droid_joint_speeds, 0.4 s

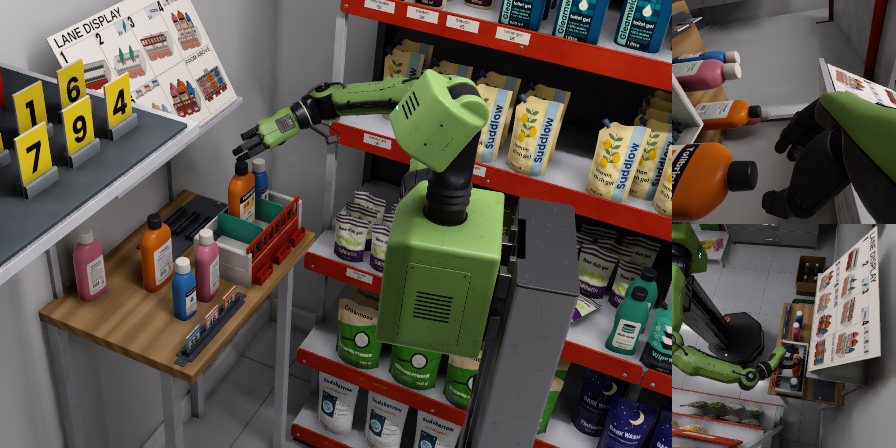R joints -24 94 72 48 28, 517 -534 1127, 76 -7 -64, 27 93 23, 41, tips 15 18 124, 24 74 125, 6 75 125, -10 40 66. Torso joints 786. Base. Camera 57 1075 2125, 12 -81 -58, -98 -19 7

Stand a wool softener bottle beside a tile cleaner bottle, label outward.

[0.20, -0.22, 0.29, -0.17, -0.25, 0.37, 0.000, -0.022, 0.000, 0.000, 0.025, 0.000, 0.000, 0.023, 0.000, 0.000, 0.000, 0.000, -0.011, 0.000, 0.000, 0.000]
